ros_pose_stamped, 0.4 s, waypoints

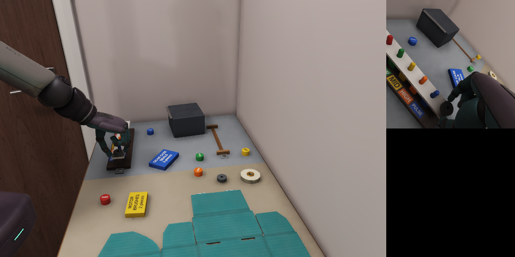R 260 378 59, 3 2 -100, 83 56 4, 18, tips 15 24 124, 15 69 125, 6 43 74, -10 40 66, -22 39 59. Base. Camera 605 -289 483, -16 88 -45, 99 17 -3
pose: {position: {x: 0.2601, y: 0.3784, z: 0.0585}, orientation: {x: 0.467, y: 0.884, z: 0.015, w: 0.010}}
gripper: {position: 0.0176}
thumb: {thumb_x: 0.0151, thumb_y: 0.0237, thumb_z: 0.1242}
index: {index_x: 0.0151, index_y: 0.0692, index_z: 0.1252}
middle: {middle_x: 0.0063, middle_y: 0.0433, middle_z: 0.0744}
ring: {ring_x: -0.0102, ring_y: 0.0405, ring_z: 0.0656}
little: {little_x: -0.0216, little_y: 0.0393, little_z: 0.0592}
base: {forward: 0.0000, left: 0.0000, turn_left: 0.000}

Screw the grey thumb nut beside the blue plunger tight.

pose: {position: {x: 0.2601, y: 0.3784, z: 0.0586}, orientation: {x: 0.467, y: 0.884, z: 0.016, w: 0.010}}
gripper: {position: 0.0107}
thumb: {thumb_x: 0.0151, thumb_y: 0.0287, thumb_z: 0.1242}
index: {index_x: 0.0151, index_y: 0.0652, index_z: 0.1252}
middle: {middle_x: 0.0065, middle_y: 0.0433, middle_z: 0.0736}
ring: {ring_x: -0.0103, ring_y: 0.0405, ring_z: 0.0658}
little: {little_x: -0.0214, little_y: 0.0393, little_z: 0.0592}
base: {forward: 0.0001, left: 0.0001, turn_left: 0.000}
